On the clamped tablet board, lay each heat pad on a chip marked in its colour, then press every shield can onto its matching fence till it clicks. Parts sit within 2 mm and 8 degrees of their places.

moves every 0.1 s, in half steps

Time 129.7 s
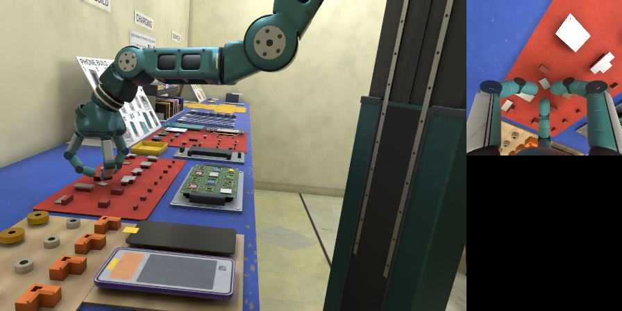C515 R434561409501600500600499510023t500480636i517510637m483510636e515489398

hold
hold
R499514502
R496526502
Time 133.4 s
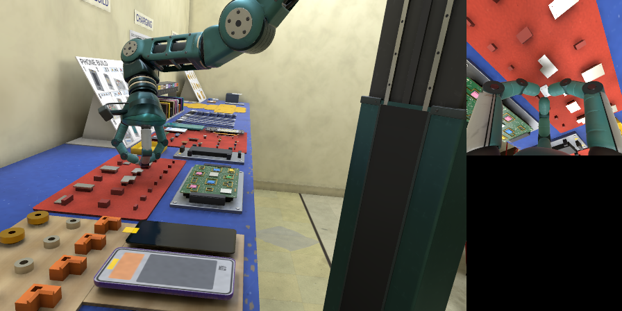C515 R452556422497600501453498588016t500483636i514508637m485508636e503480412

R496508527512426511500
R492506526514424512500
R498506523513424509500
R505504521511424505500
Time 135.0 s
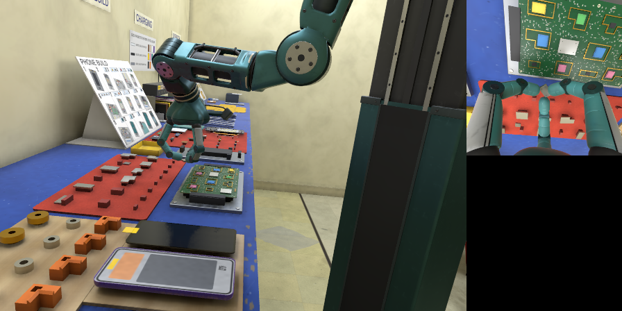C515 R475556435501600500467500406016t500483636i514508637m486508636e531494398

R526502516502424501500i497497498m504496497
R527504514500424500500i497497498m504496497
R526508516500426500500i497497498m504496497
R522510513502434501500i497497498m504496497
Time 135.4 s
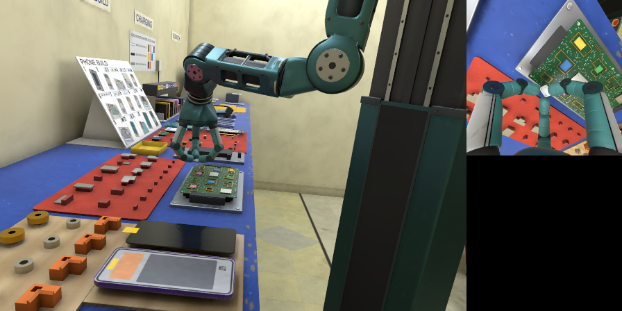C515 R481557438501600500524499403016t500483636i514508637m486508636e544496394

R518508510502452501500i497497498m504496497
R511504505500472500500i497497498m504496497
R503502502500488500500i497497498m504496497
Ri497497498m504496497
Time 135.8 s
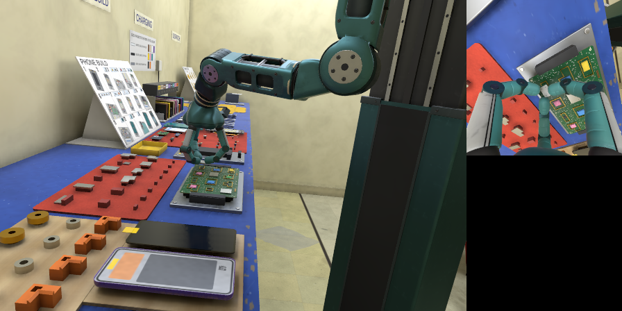C515 R483558440500600500547500412016t500483636i514508637m486508636e549496392

Ri497497498m504496497
Ri497497498m504496497
Rt500504497i495496496m505495495
R500508500t500508494i490493492m510492491
R501514498t500512491i484490487m516489486
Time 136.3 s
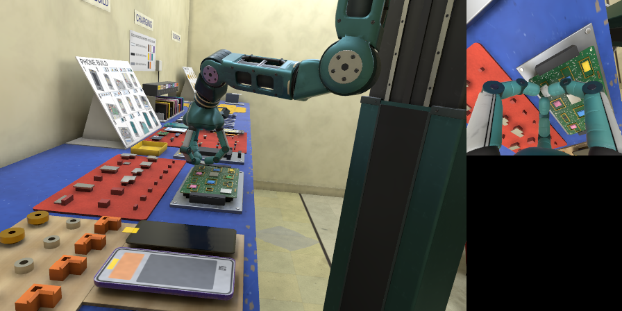C515 R483559440500600500547500412016t500483636i514508637m486508636e549496392

R500514500i484490487m516488486
R500512500t500513492i484490487m516488486
R500510500i484490487m516488486
R500512500i484490487m516488486
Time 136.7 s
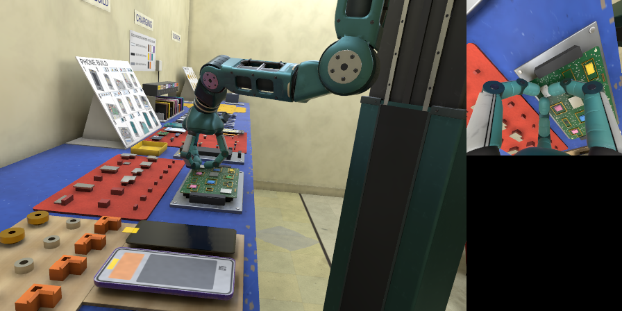C515 R483561440500600500547500412016t500483636i514508636m486508636e549496392

R501516498i484490487m516488486
R501520498i484490488m516488486
Ri484490488m516488486
R500518500i483490487m517490487
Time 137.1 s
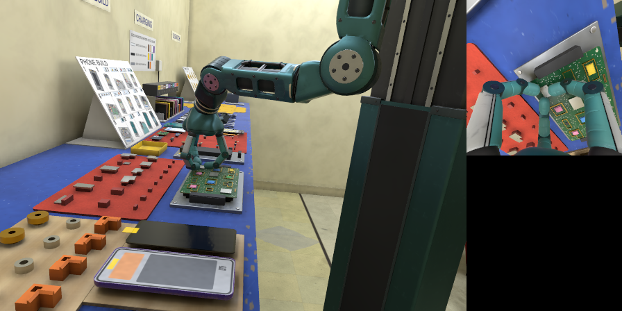C515 R483561440500600501547501412016t500483636i514508636m485508636e548496392

hold
hold
R500508500t500507496i491495494m509495494
R500498500t500500501i499500500m501500500
R500492500t500499500i501500500m499500500
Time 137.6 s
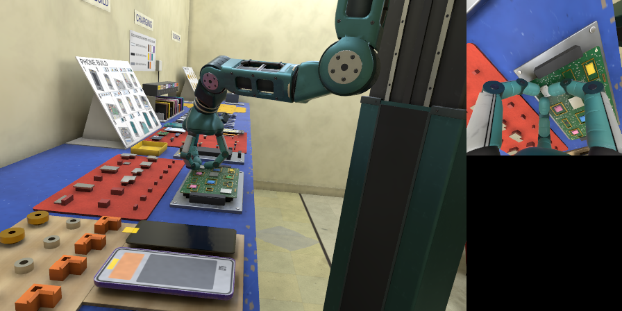C515 R483561440501600500547500412016t500483637i514508636m485508636e549496392

R499484502i500500499
R486476510499506502500i501500500
R469476520500514500500t500495500i505503500m495503500
R443484533500524500500t500492500i508505501m493504500
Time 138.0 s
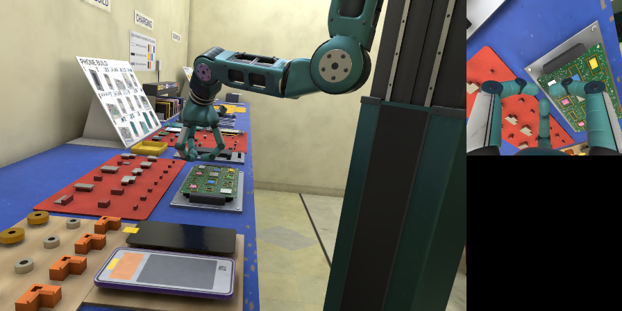C515 R479557443500600500540500408023t500480636i516510636m483510636e545496394

R419490546500534500500
R409494553500538500500
R412498553500536500500
R422504548500532500500
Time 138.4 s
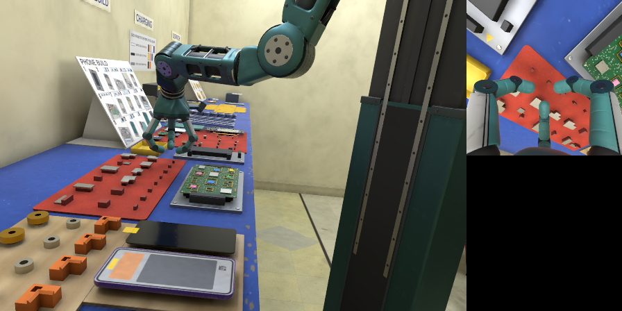C515 R459556454500600500514500401034t500474636i522513637m478513636e523491405

R434510539500528500500
R449518530502522501500
R462522522502516501500
R476516513500510500500
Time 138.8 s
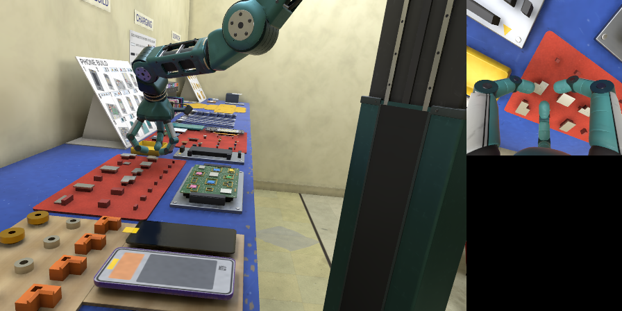C515 R449560461500600500499500400034t500474636i522513637m478513636e506481414

R488508506500506500500
hold
hold
R501500498
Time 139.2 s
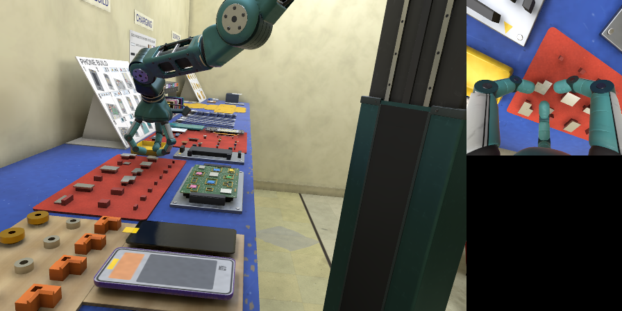C515 R448560461500600500497500400034t500474636i522513637m478513636e502478415

hold
R500502500
R500510500
R501516498
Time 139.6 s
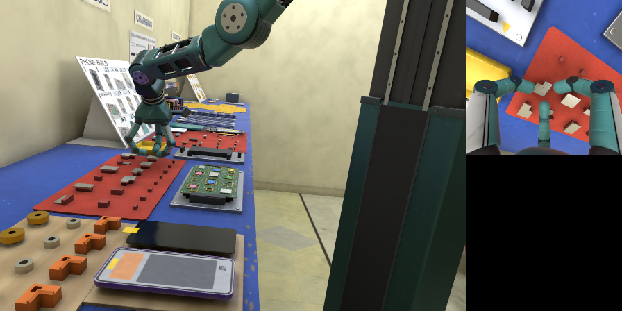C515 R448562461500600500497500400034t500474636i522513637m478513636e502478416

R501514498
R498510499
R500506500
hold
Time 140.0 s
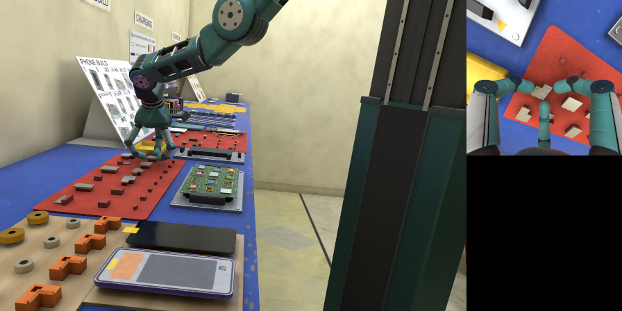C515 R448564461500600500497500400034t500474636i522513637m478513636e500477416

hold
R500500500t500504500i497499500m502499500
Rt500506500i496497500m504498500
hold
Rt500504500i495497500m504498500
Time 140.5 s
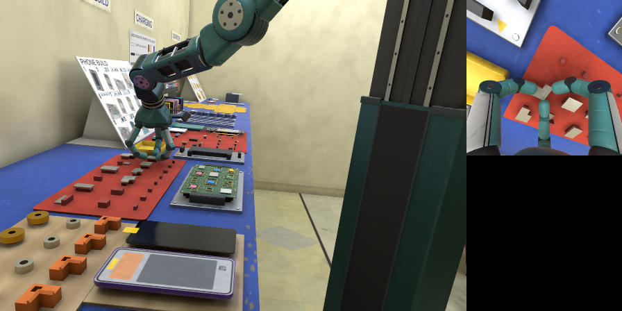C515 R448564461500600500497500400028t500479636i520511637m480512636e500477416

Rt500499499i499499499m501499499
Rt500501498i496498497m504498497
hold
Rt500501499i497499498m503498498
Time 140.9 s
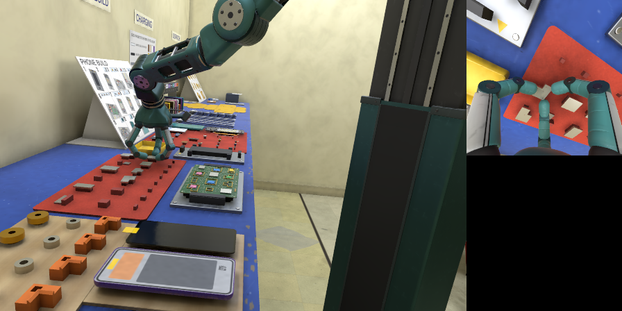C515 R448564461500600500497500400027t500478636i519511636m480511636e500477416

hold
hold
R500494500
R501486498500502500500
R506480495500516500500
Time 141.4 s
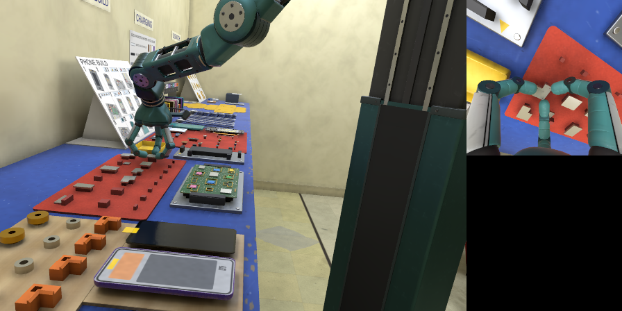C515 R448562461500600500496500400027t500478636i519511636m480511636e501478416

R514476490500532500500
R521472488500550500500
R527472482500566500500
R530480482498574499500t500502499i497498498m503497498
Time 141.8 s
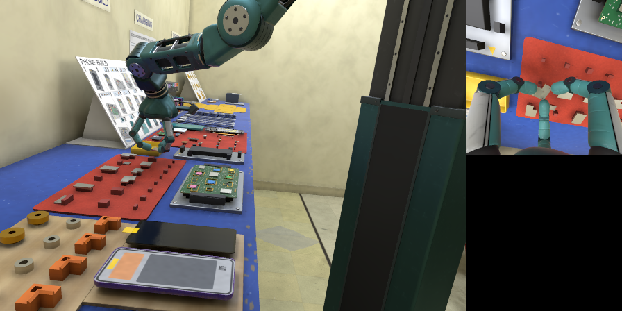C515 R452557458499600500461500408027t500478636i519511636m480511636e503479414

R530492482500576497500i497498498m504497498
R530498482500576497500i496497498
R530500482498576499500i496497498
R533500481498576499500i496497498m504497497
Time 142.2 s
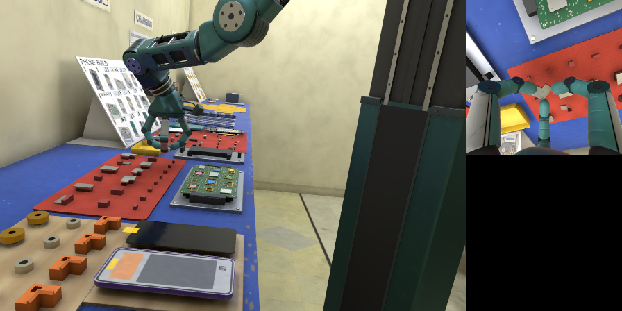C515 R459556454499600500417500444027t500478636i519511636m481511636e501477416

R530500482498574499500i497497498m504497497
R523502484500574503500i497497498m504497497
R517504490501574508500
R507506497502572514500
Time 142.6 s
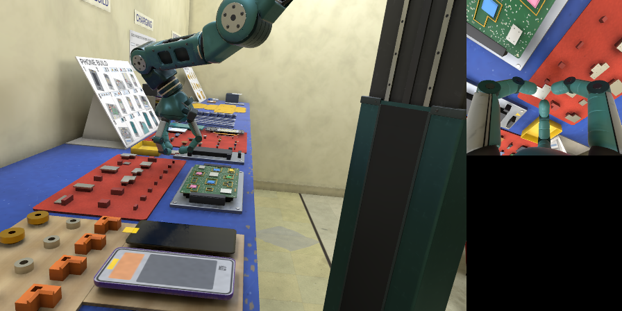C515 R464556450497600502400497497027t500478636i519511637m481511636e503478418

R498508503503570519500
R497508505505572521500i497497498m504496498
R502508504502572518500i497497498m504496498
R508504499499572516500i497497498m504496498
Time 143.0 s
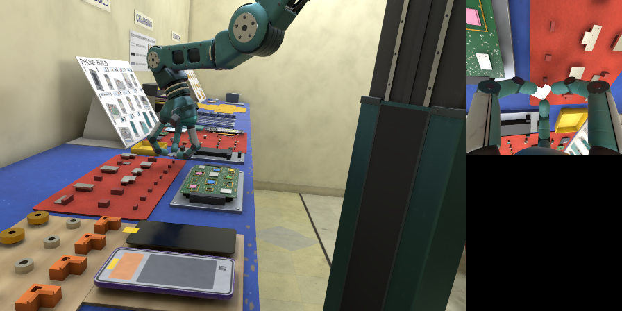C515 R464558451486599510415483549027t500478636i519511637m481511636e510482418

R516500494495574514500i497497498m504496497
R524498490493574510500i497497498m503496497
R530498485489574505500i497497498m503496497
R539498476486574502500i497497498m503496497
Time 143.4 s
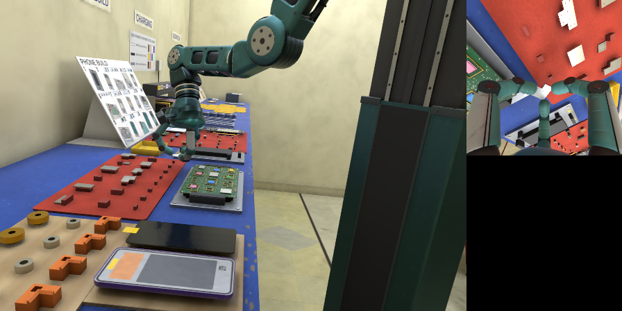C515 R468558449486598513456482588027t500478636i519511637m481511636e519487416

R548496470484572499500i497497498m503496497
R558494463480572493500i497497498m503496498
R565492455480570491500i497497498m503496498
R567494454482572490500i497497498m503496498
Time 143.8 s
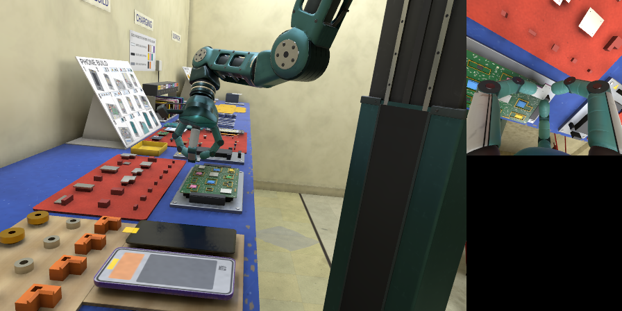C515 R481556441495600505508495600027t500478636i519511637m481511636e532492409

R559496458487572491500t500503499i497497498m503496498
R547498467492572494500i497497498m503496498
R536500476498574499500i497497498m503496498
R531502480500576500500i497497498m503496498
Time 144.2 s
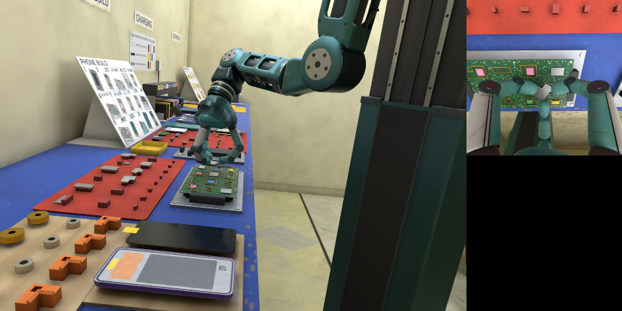C515 R491556433500600500560500580027t500478636i519511637m481511636e545496397

R530502482500574500500i497497498m503496497
R530502482501574498500i497497498m503496497
R530506482501574498500i497497498m503496497
R530508482502570501500i497497498m503496498
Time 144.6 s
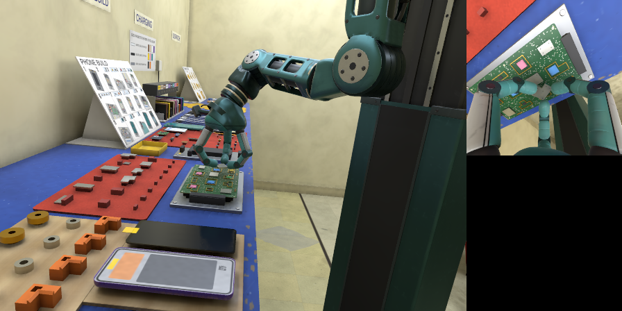C515 R498556429501600500594500535027t500478636i519511637m481511636e555495384

R527510482502566501500i497497498m503496498
R519508487500548500500t500503498i497497498m503496498
R512504494500528500500i497497498m503496498
R504502498503512500500i498497498m502496498
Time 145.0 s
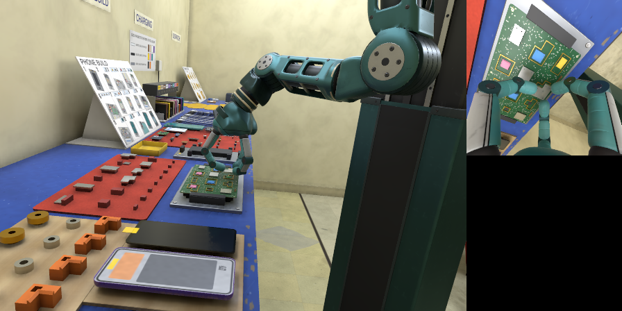C515 R502558426500600500600500498027t500478636i519511637m481511636e562493376

Rt500502499i499498499m502497499
R500500500500500500500i499498499m502497499
Ri499497499m502497499
Ri499497499m502497499
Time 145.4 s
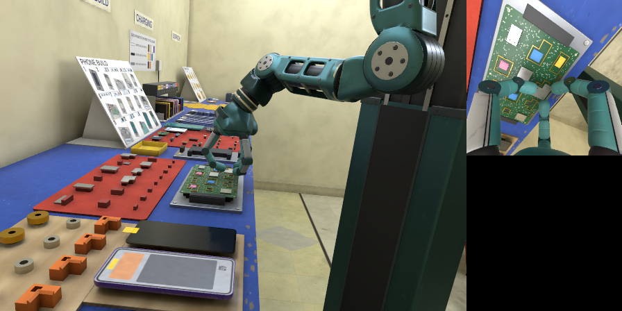C515 R503558426500600500600500497027t500478636i519511637m481511636e563493375

R500502500t500503498i498497498m503496498
R500508500t500505497i493494495m507494495
R498514499500498500500t500509495i489491492m511491492
R498514499i489491492m511491492
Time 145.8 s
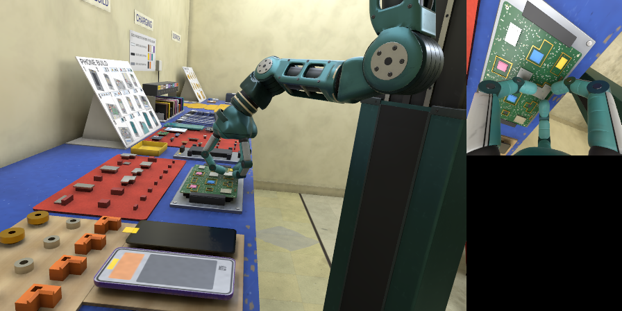C515 R502560426500600500600500497027t500478636i519511636m481511636e562493376

R500510500i489491492m511491492
R500510500i489491492m511491492
R500512500i489491492m511491492
R500516500i489491492m512491492
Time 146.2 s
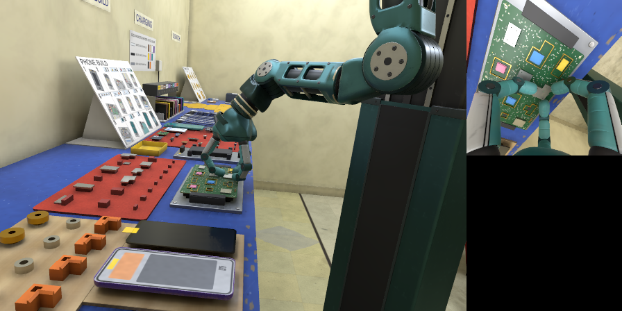C515 R502561426499600500600501498027t500478636i519511636m480511636e562493376

R500520500t500510494i487490491m513490490
R500520500t500512493i486489489m515489489
Rt500512493i483490488m517490489
hold
hold
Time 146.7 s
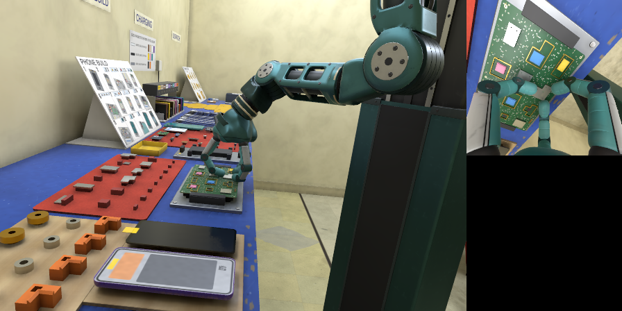C515 R502562426499600501600501498028t500478635i519511635m480511635e562493376

R502508501t500506497i491495495m509495495
R502498501t500500501i499500500m501500500
R500490500t500499500i501500500m499500500
R497484500t500500499i500500499m500500499
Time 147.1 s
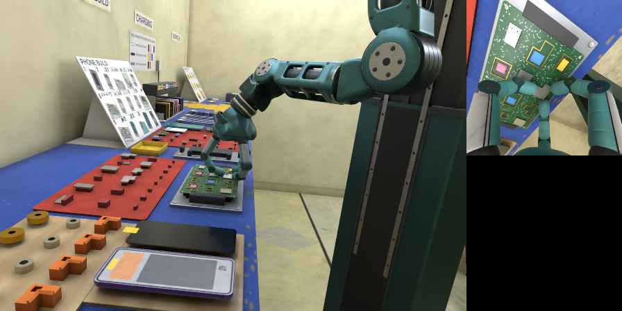C515 R502560426500600500600500498028t500478636i519511636m480511636e562493376

R483476507t500499500i501501500m499500500
R461476514t500496500i504502500m497501500
R427482527t500496501i504502501m497502501
R400492538
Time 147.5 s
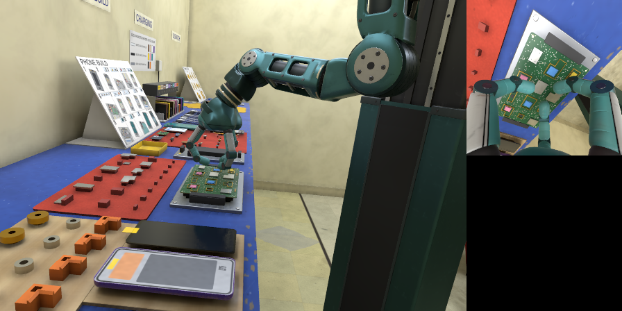C515 R491556431500600500600500498034t500474636i522513636m478513636e558495383

R389496544500498500500
R390498542
R391498541
R392500539499498502500
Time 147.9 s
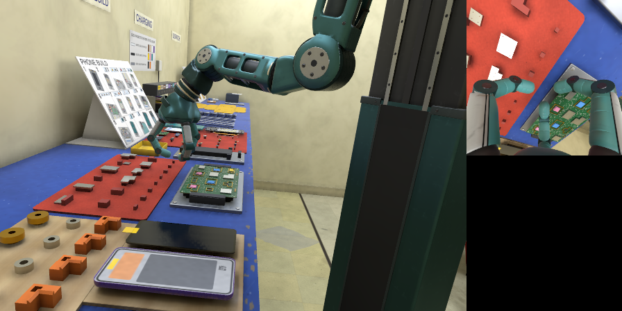C515 R466556440501600500600499499036t500474636i522513636m477513636e539495399

R399512537
R414522532
R442522523
R469516513
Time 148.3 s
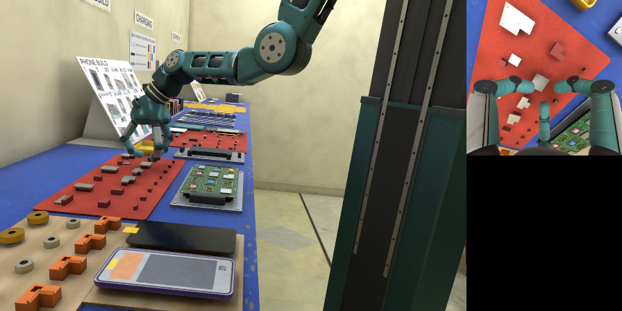C515 R450560446501600500600499499036t500474636i523513636m477513636e522490410

R490508503
hold
hold
hold
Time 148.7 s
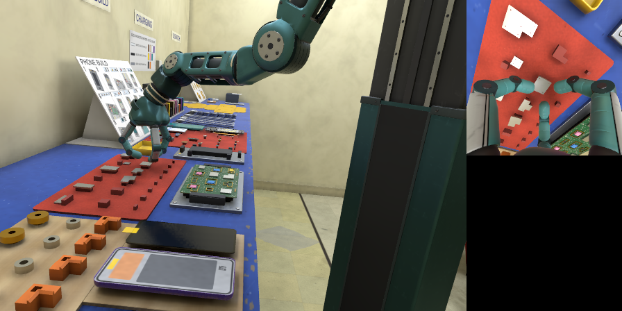C515 R449560446500600500600500499036t500474636i523513636m477513636e521489411

hold
hold
R499510502
R497518500
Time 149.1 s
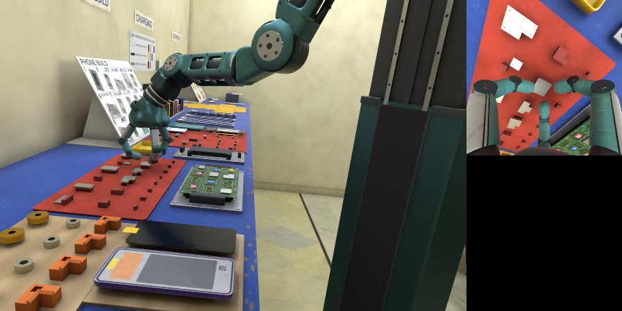C515 R449562446500600500600500499036t500474636i523513636m477513636e520489411

R498516499
R498510499
R500506500
hold
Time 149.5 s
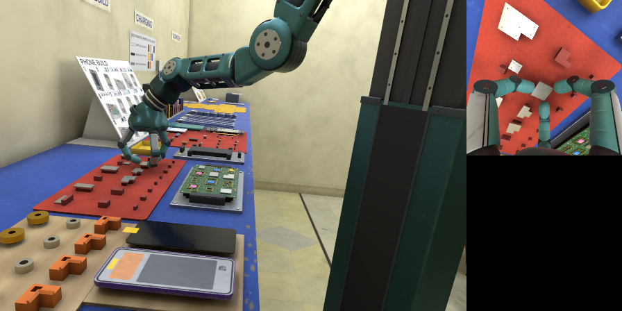C515 R449564446500600500600500499036t500474636i523513636m477513636e519488411

hold
R500500500t500504500i498499500m502499500
Rt500506500i496498500m504498500
Rt500506500
Rt500504500i496498500m504498500
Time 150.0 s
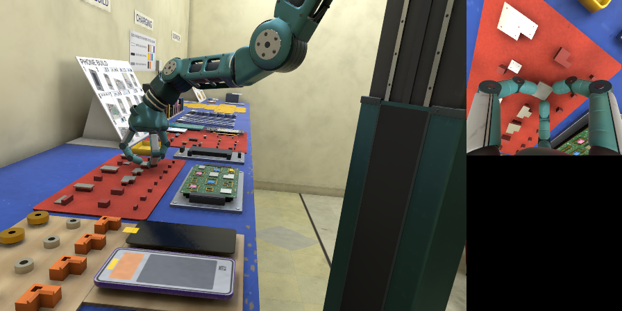C515 R449564446500600500600500499029t500478637i520511636m479512636e519488411

Rt500498500i499500500m501500500
Rt500500498i497498498m503498498
Rt500502498i495497497m505497497
hold
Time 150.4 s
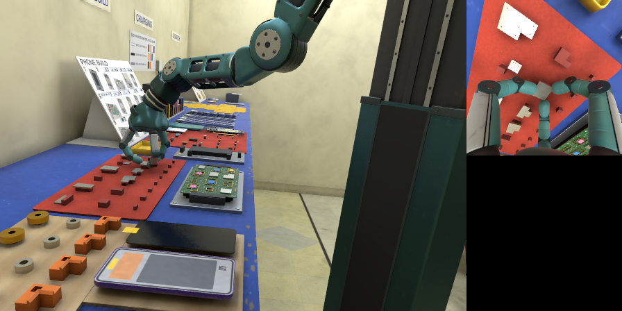C515 R449564446500600500600500499029t500478636i520511637m480512637e519488411

Rt500502499i496498498m504498498
Rt500501499i497498498m503498498
hold
R500500500
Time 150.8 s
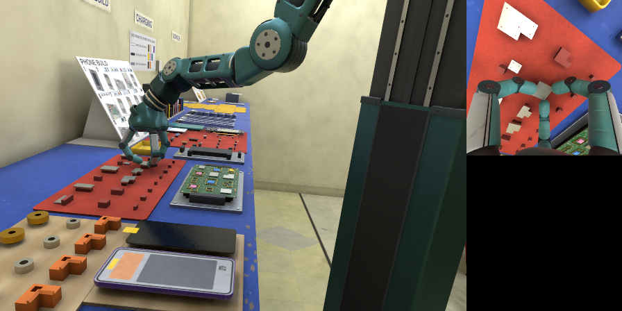C515 R449564446500600500600500499029t500478636i520511636m480512636e519488411

R500494500
R501486498
R511478495
R524472487
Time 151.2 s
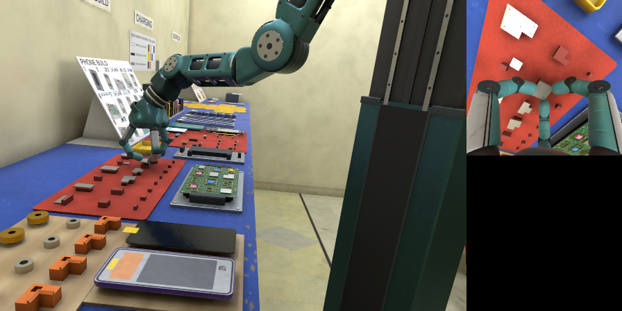C515 R450561446500600500600500499029t500478636i519511636m480512636e521489410

R550470474
R575472460500502500500
R593484451t500502499
R600496448501502498500i496498498m504498498
